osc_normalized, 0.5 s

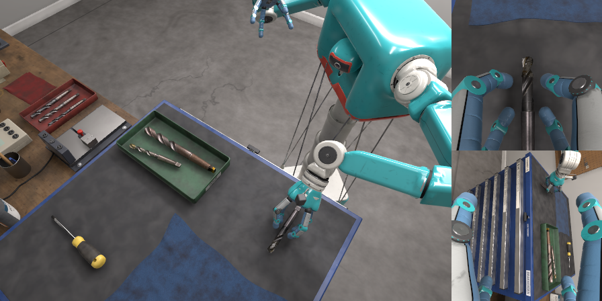R 352 -78 212, 2 88 -47, 94 14 31, 126, tips 0 -73 123, 72 0 123, 0 72 123, -72 0 123. L 435 534 40, 51 49 -70, 85 -15 51, 45, tips 0 29 123, 29 0 123, 0 -29 123, -29 0 123. Camera 624 779 773, -8 -56 -82, -99 14 0

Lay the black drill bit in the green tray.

[0.000, 0.000, 0.000, 0.000, 0.000, 0.000, -1.00, 0.000, 0.000, 0.000, 0.000, 0.000, 0.000, 0.000, 0.000, 0.000, 0.000, 0.000, 0.000, 0.001, 0.003, -0.077, 0.000, 0.000, 0.000, 0.29, 0.000, 0.000, 0.000, 0.000, 0.000, 0.000, 0.000, 0.000, 0.000, 0.000, 0.000, 0.000]
